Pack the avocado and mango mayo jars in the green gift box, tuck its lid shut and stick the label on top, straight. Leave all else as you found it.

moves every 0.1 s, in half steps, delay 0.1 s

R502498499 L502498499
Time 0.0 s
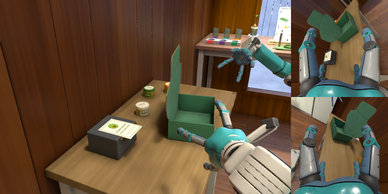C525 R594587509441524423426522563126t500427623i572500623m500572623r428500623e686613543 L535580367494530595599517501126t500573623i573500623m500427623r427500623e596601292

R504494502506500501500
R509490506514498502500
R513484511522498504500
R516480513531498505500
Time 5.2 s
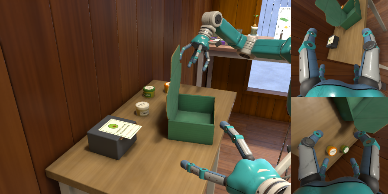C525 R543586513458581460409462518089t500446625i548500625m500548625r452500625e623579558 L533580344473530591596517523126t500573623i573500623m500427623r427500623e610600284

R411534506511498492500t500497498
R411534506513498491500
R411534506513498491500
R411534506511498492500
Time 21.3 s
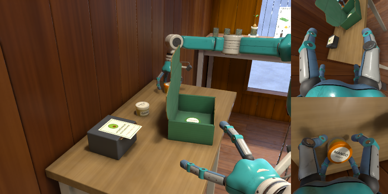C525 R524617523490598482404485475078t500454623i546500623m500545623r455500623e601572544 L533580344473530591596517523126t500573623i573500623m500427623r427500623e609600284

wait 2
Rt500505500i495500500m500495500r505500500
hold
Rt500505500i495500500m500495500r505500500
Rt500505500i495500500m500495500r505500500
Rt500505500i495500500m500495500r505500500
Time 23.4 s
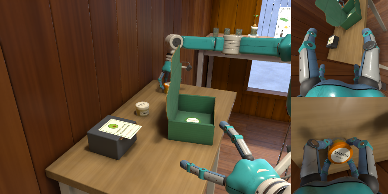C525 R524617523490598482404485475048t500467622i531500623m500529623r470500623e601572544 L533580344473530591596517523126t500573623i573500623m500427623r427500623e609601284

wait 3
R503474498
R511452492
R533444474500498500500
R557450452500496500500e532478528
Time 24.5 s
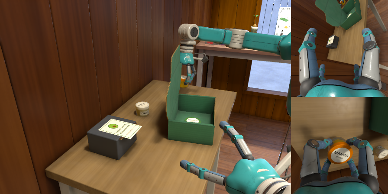C525 R542602507490598482406485471048t500467622i531500623m500529622r470500623e609565551 L533580344473530591596517523126t500573623i573500623m500427623r427500623e609600284

R561464420500494500500
R546466413500492500500
R527472407499492498500
R510476400499492498500
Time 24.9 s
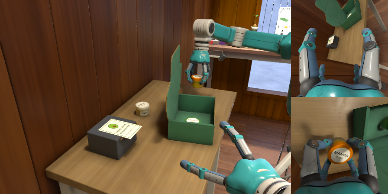C525 R552596491491598481407485466048t500467622i531500623m500528622r470500623e607564550 L533580344473530591596517523126t500573623i573500623m500427623r427500623e609601284

R492484398500494500500
R480488399500494500500
R469494402
R466496407498496501500
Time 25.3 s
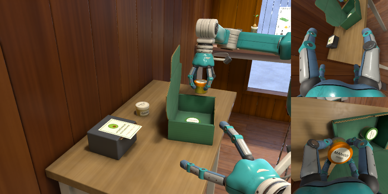C525 R549594469493598481409486462048t500467622i531500623m500528622r470500623e594563538 L533580344473530591596517523126t500573623i573500623m500427623r427500623e609601284

R471498425
R479498446500498500500
R490498473
hold
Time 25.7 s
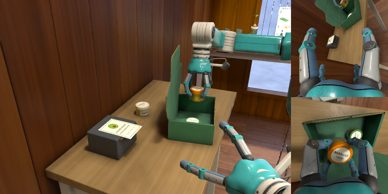C525 R543594455493598481409486461048t500467622i531500623m500528622r470500623e584563524 L533580344473530591596517523126t500573623i573500623m500427623r427500623e609600284

R501496502500500503500
R501496502
hold
R502500499
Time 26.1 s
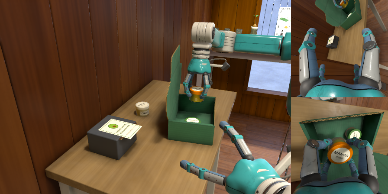C525 R543594454492598480409485461048t500467622i531500623m500528622r470500623e584563523 L533580344473530591596517523126t500573623i573500623m500427623r427500623e609600284

R499514498e500502500
R495532496
R492546496
R493552493
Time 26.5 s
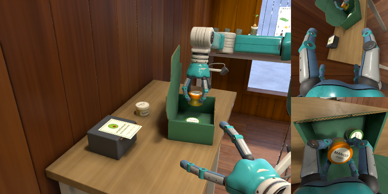C525 R541601453492598480409485461048t500467622i531500623m500528622r470500623e584566523 L533580344473530591596517523126t500573623i573500623m500427623r427500623e609600284

R495552493
R499548496
R502540499
R500532500
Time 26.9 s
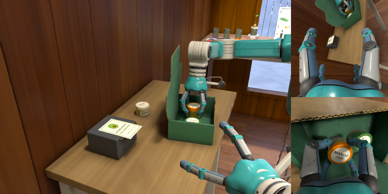C525 R540611453492598480409485461048t500467622i531500623m500528622r470500623e584571522 L533580344473530591596517523126t500573623i573500623m500427623r427500623e609600284

R503522500
R503514500
R503506500
hold
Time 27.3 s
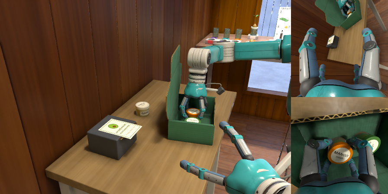C525 R541616453492598480409485461048t500467622i531500623m500529622r470500623e585574523 L533580344473530591596517523126t500573623i573500623m500427623r427500623e609600284

Rt500516494i475501489m500478491r523501490
Ri475501489r523501490
R502500499t500512496i481501493m500483494r518501494
Rt500504499i493500498m500494498r506500498
Rt500499500i501500500m500501500r499500500
Rt500498500i502500500m500502500r498500500
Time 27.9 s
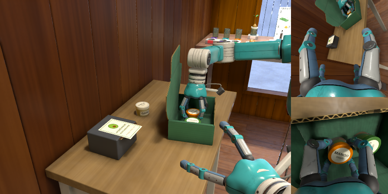C525 R541616453492598481409485461049t500467622i532500623m500529623r469500623e585574522 L533580344473530591596517523126t500573623i573500623m500427623r427500623e609600284

Rt500497500i503500500m500503500r497500500
Rt500496500i504500500m500503500r496500500
Rt500491500i509500500m500511500r489500500
Rt500494501r491500500
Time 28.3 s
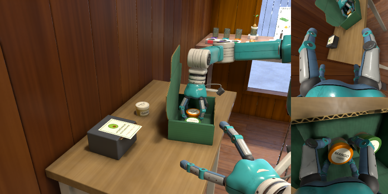C525 R541617453492598481409485461057t500463622i536500623m500533623r466500623e585574522 L533580344473530591596517523126t500573623i573500623m500427623r427500623e609600284

hold
hold
R501492502
R501476502
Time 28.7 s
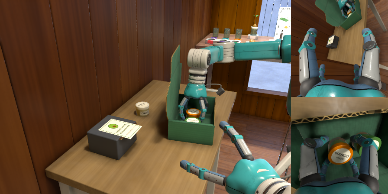C525 R541616453492598480409485461071t500458623i542500623m500542623r458500623e585574523 L533580344473530591596517523126t500573623i573500623m500427623r427500623e609600284

R503456500
R506436505
R509424513
R516424530494504502500
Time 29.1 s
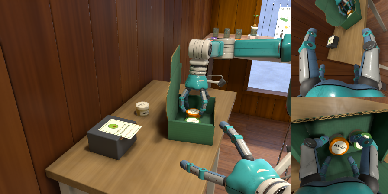C525 R541606454492598480409485461071t500458623i542500623m500542623r458500623e584570523 L533580344473530591596517523126t500573623i573500623m500427623r427500623e609600284

R525432546486508505500
R531448561480512509500
R534458569474516511500e569500591
R535464571472516512500
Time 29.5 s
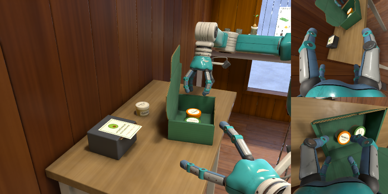C525 R547593466484593468408474471071t500458623i542500623m500542623r458500623e595566539 L533580344473530591596517523126t500573623i573500623m500427623r427500623e609601284

R535466571472516512500
R534466569474516511500
R532468566474516511500
R525474553480512509500
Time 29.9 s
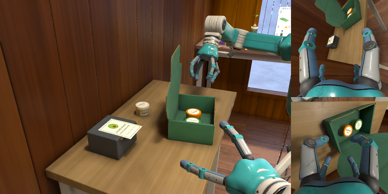C525 R554586480471583453408462489071t500458623i542500623m500542623r458500623e615567555 L533580344473530591596517523126t500573623i573500623m500427623r427500623e609601284

R519482538485508506500
R510490517492504503500
hold
R500496500
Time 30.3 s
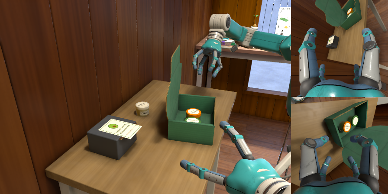C525 R556583485466579449409458495071t500458623i542500623m500542623r458500623e623567559 L533580344473530591596517523126t500573623i573500623m500427623r427500623e609601284

hold
hold
hold
R503504473500496503500t500509500i492500500m500492500r508500500 L500494510501496492500t500492500i491500500m500509500r509500500
R505512445497492507500t500512500i488500500m500488500r512500500 L499490520502492482500t500488500i488500500m500512500r512500500
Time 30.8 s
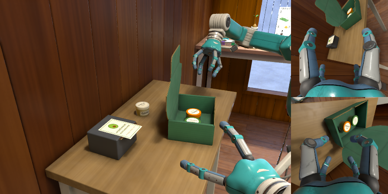C525 R556584483466579448410458494068t500459623i541500623m500541623r459500623e622567559 L533580345472530591596515524126t500571623i571500623m500429623r429500623e609600284

R507518419499488508500t500511500i488500500 L498488531503490473500t500489500i489500500m500511500r511500500
R506520405500486510500t500505499i493500499m500493499r507500499 L498486538504488468500t500491499i490500499m500510499r510500499
R505524396499484513500t500502500i498500500m500498500r502500500 L497484541503486466500t500494500i489500500m500511500r511500500
R504528394499484513500t500505499i494500499m500494499r506500499 L495482538502486464500t500495500i489500500m500511500r511500500
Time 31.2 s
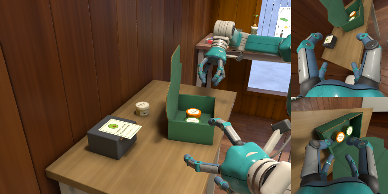C525 R557589464466576444414451486048t500470623i531500623m500531622r469500622e610573552 L532578352472535589594493533100t500557623i556500623m500444623r444500623e606595283

R502530398499484513500t500511497i486500496m500486496r514500496 L493482539502486464500t500495500i488500500m500512500r512500500
R498532404498486511500t500503499i496500499m500497499r503500499 L491484539505486465500t500494500i488500500m500512500r512500500
R498528421499488508500t500496501i504500501m500504501r497500501 L489484537505486465500t500492500i488500500m500512500r512500500
R497522443499492506500r493500503 L489482537505486465500t500491500i488500500m500512500r512500500
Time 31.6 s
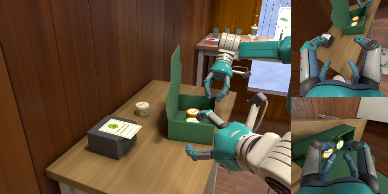C525 R556596443467573440420444477037t500474622i525500621m500525621r475500621e598580540 L530575360473540587585468541079t500550623i542500623m500458623r458500623e600588283

R498510470m500505502 L488480538503486466500t500491500i488500500m500512500r512500500
R500502490500498503500 L486482539503486466500t500492500i495500500m500505500r505500500
L486482539505486465500t500488500i495500500m500505500r505500500
L485482538505486465500t500488500i496500500m500504500r504500500
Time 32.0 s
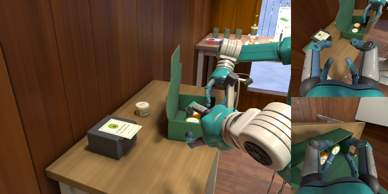C525 R556597439466572439422443476046t500470623i530500623m500530623r471500623e596581537 L527572368474544586571449548061t500541623i533500623m500467623r467500623e595582285

L484480540503486466500t500497499i492500498m500508498r508500498
L486480542502486464500t500487496i478500492m500522492r522500492
L484480543503486463500t500495499i494500499m500506499r506500499
L485480545505486465500t500486496i487500495m500513495r513500495
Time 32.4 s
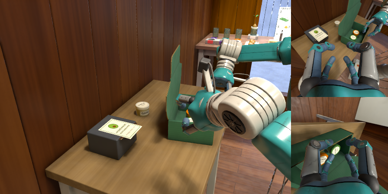C525 R556597440466572439422443476046t500470623i530500623m500530623r471500623e596581537 L523568378479549585547429553031t500527621i518500619m500482619r482500619e584576291

L486478546503486466500t500503502i512500504m500488504r488500504
L487476548503486466500i511500503m500489503r489500503
L487476551503486466500
L488476552505486465500
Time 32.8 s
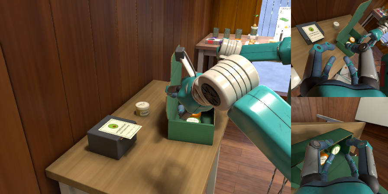C525 R556597440466572439422443476046t500470623i530500623m500530623r471500623e596581537 L520564388483552584522419555043t500529623i527500623m500473623r473500623e575571300

L489476554505486465500
L492474557503486466500
L492472562503486466500
L495472565503484466500
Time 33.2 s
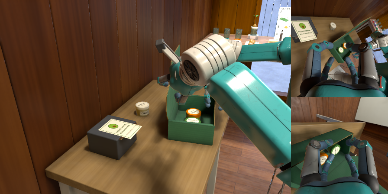C525 R556597440466572439422443476046t500470623i530500623m500530623r471500623e596581537 L518559401488554584494416553045t500530623i529500623m500471623r471500623e567566310

L496472567503484466500
L498470570505486465500
L502468575505486465500
L505468580503486466500
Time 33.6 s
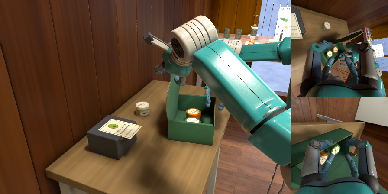C525 R556597440466572439422443476046t500470623i530500623m500530623r471500623e596581537 L517553416494554584466419549045t500530623i529500623m500471623r471500623e561560323

L507466583503486466500
L510466584503486466500
L507472569503488473500
L506478550503492480500
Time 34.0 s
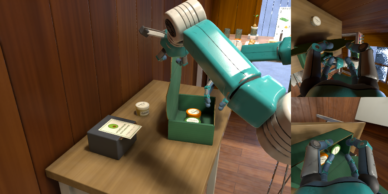C525 R556597440466572439422443476046t500470623i530500623m500530623r471500623e596581537 L518547433498553585444429543045t500530623i529500623m500471623r471500623e558553337

L506486525502496489500
L503494508
hold
hold
hold
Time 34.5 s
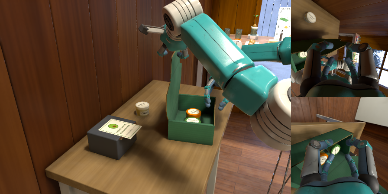C525 R556597439466572439422443476046t500470623i530500623m500530623r471500623e596581537 L519546436500552585440432542045t500530623i529500623m500471623r471500623e558552341

hold
L503494498
hold
L504494499
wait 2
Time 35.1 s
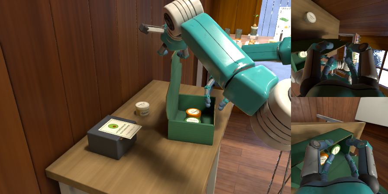C525 R556597440466572439422443476046t500470623i530500623m500530623r471500623e596581537 L519545436500552585440432542045t500530623i529500623m500471623r471500623e558552340

hold
R499514491t500505500i496500500m500495500r505500500 L508512511t500495500i496500500m500504500r504500500
R496532481 L514530520
R494538477t500505500i496500500m500495500r506500500 L513538522t500495500i496500500m500504500r504500500
R495534479t500505500i496500500m500495500r506500500 L510534517t500495500i496500500m500504500r504500500
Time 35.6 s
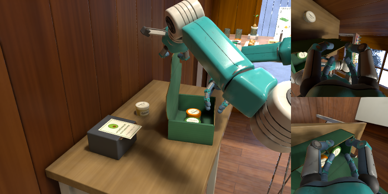C525 R555602437466572439422443476039t500474623i527500623m500526623r474500623e595585534 L520550439500552585440432542038t500525623i527500623m500473623r473500623e557555341

R498526484t500505500i496500500m500495500r506500500 L508528514t500495500i496500500m500504500r504500500
R499520488t500505500i496500500m500495500r506500500 L505522511t500495500i496500500m500504500r504500500
R501510494t500505500i496500500m500495500r506500500 L505512507t500495500i496500500m500504500r504500500
Rt500505500i496500500m500495500r506500500 Lt500495500i496500500m500504500r504500500
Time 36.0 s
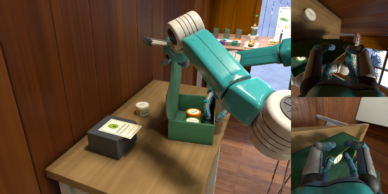C525 R554608434466572439422443476028t500480623i523500623m500521623r481500624e595588532 L521556442500552585440432542028t500520623i522500623m500478623r478500623e557558341

R502498499t500505500i496500500m500495500r506500499 Lt500495500i496500500m500504500r504500500
Rt500505500i496500500m500494500r506500499 Lt500495500i495500500m500505500r505500500
Rt500501500i496500500m500494500r506500500 Lt500495500i495500500m500505500r505500500
Rt500499500i496500500m500494500r505500500 Lt500495500i495500500m500505500r505500500
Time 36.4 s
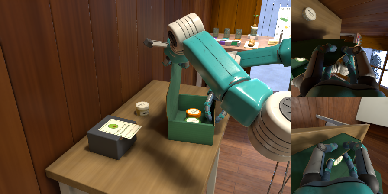C525 R554608434466572439422443476017t500485624i518500623m500515624r487500623e595588532 L521556442499552585440432542018t500514623i518500623m500482623r482500623e557558341

Ri495500500m500494499r505500500 Lt500495500i495500500m500505500r505500500
Rm500494500r506500500 Lt500494500i495500500m500505500r505500500
Ri495500500m500494500r505500500 Lt500494500i495500500m500505500r505500500
Ri500500499m500495500r505500500 Lt500497500i495500500m500505500r505500500
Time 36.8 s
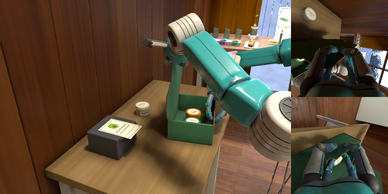C525 R554608434466572439422443476012t500484624i515500623m500509624r493500624e594588532 L521556442499552585440432542007t500509624i512500623m500488623r487500623e557558341

Rt500502499i498500499r503500498 Lt500500499i495500500m500502500r500500499
Rt500507497i491500496m500491494r510500494 Li494500499m500500499r500500499
Rt500511495i485500493m500485490r516500490 L504498499500504507500t500493497i495500497m500506497r507500497
Rt500508496i487500493m500487491r514500491 L506498498500508517500t500486494i487500492m500515492r517500492
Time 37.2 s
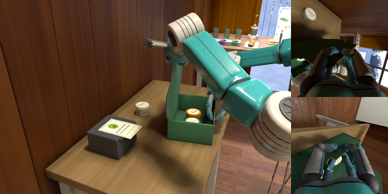C525 R554608434466572439422443476009t500485623i514500623m500507624r494500624e594588532 L521556442499552585440432542007t500509624i509500624m500489624r488500624e557558341

Rt500508496i486500493m500485491r516500490 L506498498501510526500t500481489i480500485m500524485r524500485
Rt500508495i484500491m500483489r518500488 L508498497503512532500t500481488i477500484m500526483r525500484
R503496500 L512498496503512535500r524500484
Rt500509495i483500490m500482488r519500487 L514500495504510537500i479500485m500525483
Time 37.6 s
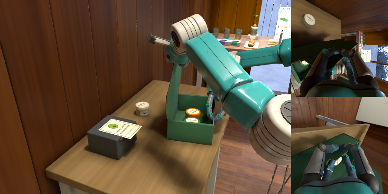C525 R554608434466572439422443476005t500489622i512500622m500506623r494500623e595588532 L522556442497551586455423545003t500507624i507500622m500490623r491500623e557559339

Rt500510495i481500488m500480486r522500485 L518502494505508538500t500481487r522500485
Rt500511494i479500486m500478484r524500483 L520504493506508540500
Ri478500485m500477483r525500481 L520506493506506540500
L518508494505506538500
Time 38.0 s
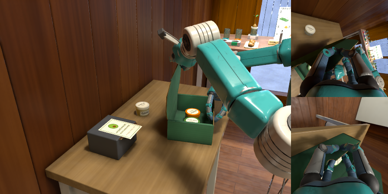C525 R554608434466572439422443476003t500490621i511500622m500506623r494500623e595588532 L526557441488546588484412544004t500507624i507500622m500490624r492500623e558563332

L520508493505506538500
L520510493505504538500
L518512494504504541500
L517514496503504539500
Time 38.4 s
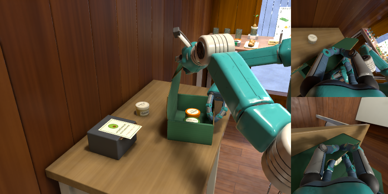C525 R554608434466572439422443476003t500490621i511500622m500506623r494500623e595588532 L529559440481539590507409541003t500507624i507500622m500490623r492500623e560566328

L514514495503504539500
Ri478501485 L512516496503504539500
Ri478501485 L511518495503504539500
Ri478501485 L511518495502504538500i481500486m500525482r521500486
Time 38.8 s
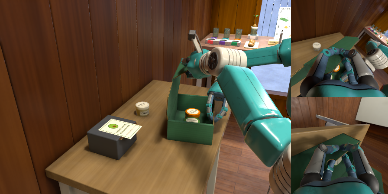C525 R554608434466572439422443476003t500490621i511500622m500506623r494500623e595588532 L532562439473528592537415537003t500506624i506500622m500490623r492500623e562572323

Rt500510494i478501485r525501480 L508518497502504538500
Ri478501485r525501480 L505520497501502539500
Ri478501485r525501480 L503520498501502539500
Ri478501485r525501480 L503520498501502539500
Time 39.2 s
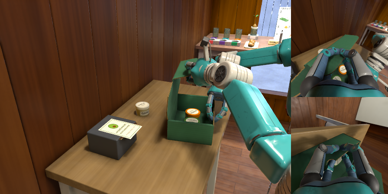C525 R554608434466572439422443476003t500490621i511500622m500506623r495500623e595588532 L534566439469520593557426535003t500506624i506500622m500490623r492500623e563577321

Ri478501485r525501480 L502520499502502538500
Ri478501485r525501480 L499520498502500538500
Ri478501485r526501480 L497520500501500539500
Ri478501485r526501480 L496520501501500539500i479500485m500525482
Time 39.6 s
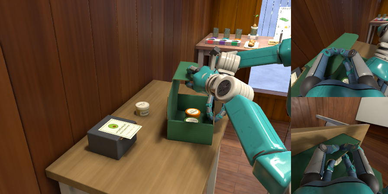C525 R554608434466572439422443476003t500490621i511500622m500506623r495500623e595588532 L534570439466507594578447532003t500506624i506500622m500490623r492500623e566587320

Rt500509495i478501485r526501480 L496520501499500537500
Ri478501485r526501480 L496518501499498537500e516540506
Ri478501485r526501480 L496514501499498530500e516540508
Ri478501485r526501479 L496512501499500523500e512530506
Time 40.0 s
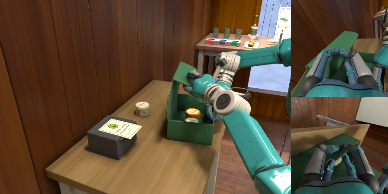C525 R554608434466572439422443476003t500490621i511500622m500506623r495500623e595588532 L533574439466497594590469532003t500506624i506500622m500490623r491500623e569595321

Ri478501485r526501479
Ri478502485r526501479 L497502500498498504500
Ri478502485r526501479
Ri478502485r526501479
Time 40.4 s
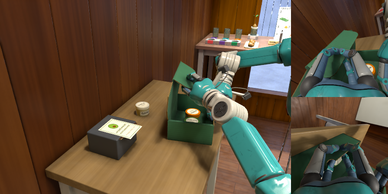C525 R554608434467572439422443476003t500490621i511500622m500506623r495500623e595588532 L533575439466494594592477531003t500506624i506500622m500490623r491500623e570597322

Rt500507496i483501489m500482488r521501485 L500498500498500497500t500486491i483500489m500520487r517500489
Rt500502499i494500497m500494497r508500496 L500496500497500490500t500495498i494500497m500507497r506500497
Rt500499500i501500500m500501500r499500500 L502492499496498481500t500501500i501500500m500499500r499500500
Rt500498500i502500500m500502500r498500500 L502488499498498472500t500502500i502500500m500498500r498500500
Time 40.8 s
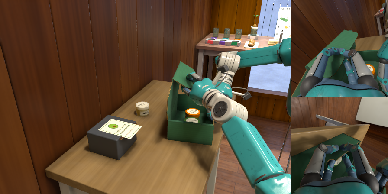C525 R554608434467572439422443476004t500489621i511500622m500507623r494500623e595588532 L533575439466495594591474531004t500507624i507500622m500489624r491500624e570596322

Rt500497500i503500500m500503500r497500500 L504484499500500466500t500503499i503500499m500497499r497500499
Rt500496499i504500499m500504499r496500499 L504482499499500461500t500504499i504500499m500496499r496500499
Rt500487501i513500501m500515500r481500499 L504482499498500462500t500514499i514500500m500487499r488500499
Rt500484501i516500501m500520500r477500499 L504482499498498462500t500524499i525500501m500480500r481500500
